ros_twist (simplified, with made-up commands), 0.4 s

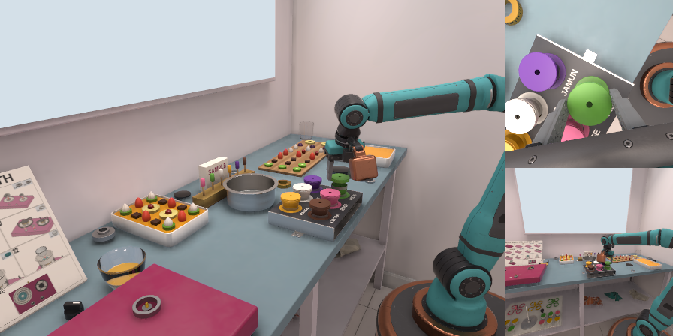R 394 247 112, 19 -14 -97, -58 -82 0, 60. Base. Camera -202 1181 524, 69 -64 -33, -68 -73 -2

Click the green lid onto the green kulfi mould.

twist: {linear: {x: 0.001, y: -0.002, z: -0.028}, angular: {x: 0.00, y: 0.00, z: 0.00}}
gripper: {position: 0.050}
cmd_vel: {linear: {x: 0.000, y: 0.000}, angular: {z: 0.000}}
